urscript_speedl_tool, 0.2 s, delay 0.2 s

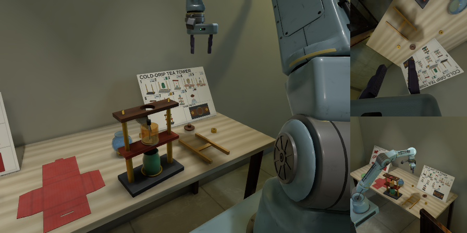R 68 74 764, 0 100 0, -100 0 0, 49. Camera 477, 0 40 92, 100 1 0

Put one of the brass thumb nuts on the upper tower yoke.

speedl(in_tool([-0.054, -0.078, 0.214, -0.02, 0.01, -0.67]), a=5)
rq_move(81)
